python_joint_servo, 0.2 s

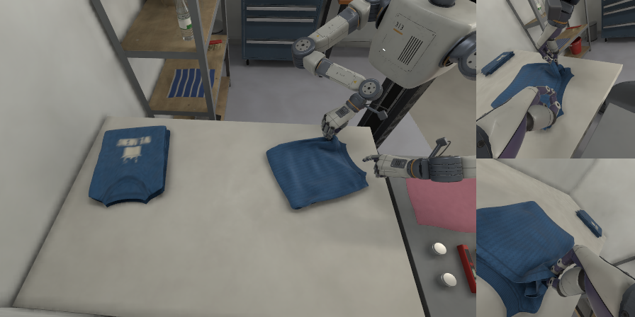R joints 70 5 -91 109 29 -105 101, 455 83 860, 7 -1 -100, 99 -8 7, 1, tips 17 36 125, 22 52 126, 8 51 126, -13 47 122, -28 49 109. L joints 33 82 -46 113 111 -57 -40, 402 303 860, -18 -10 -98, -48 88 0, 0, tips 33 -78 95, 29 -110 121, 6 -40 64, -10 -38 59, -22 -37 55. Torso joints 650. Base. Camera 1064 439 1641, -24 -48 -84, -88 48 -2
right.servo_j([1.215, 0.093, -1.584, 1.899, 0.513, -1.829, 1.758])
right.gripper.move(0.001)
right.move_thumb(0.017, 0.036, 0.125)
right.move_index(0.022, 0.052, 0.126)
right.move_middle(0.008, 0.051, 0.126)
right.move_ring(-0.013, 0.047, 0.122)
right.move_little(-0.028, 0.049, 0.109)
left.servo_j([0.571, 1.425, -0.808, 1.975, 1.942, -0.991, -0.702])
left.gripper.move(0.000)
left.move_thumb(0.033, -0.078, 0.095)
left.move_index(0.029, -0.110, 0.121)
left.move_middle(0.006, -0.040, 0.064)
left.move_ring(-0.010, -0.038, 0.059)
left.move_little(-0.022, -0.037, 0.055)
torso.move(0.650)
base.move(0.000, 0.000, 0.000)

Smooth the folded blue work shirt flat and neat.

right.servo_j([1.216, 0.064, -1.588, 1.863, 0.505, -1.812, 1.743])
right.gripper.move(0.000)
right.move_thumb(0.020, 0.078, 0.102)
right.move_index(0.018, 0.027, 0.114)
right.move_middle(0.005, 0.038, 0.119)
right.move_little(-0.028, 0.050, 0.109)
left.servo_j([0.570, 1.430, -0.807, 1.977, 1.947, -0.991, -0.705])
left.move_thumb(0.033, -0.078, 0.094)
left.move_index(0.029, -0.109, 0.121)
left.move_little(-0.022, -0.037, 0.054)
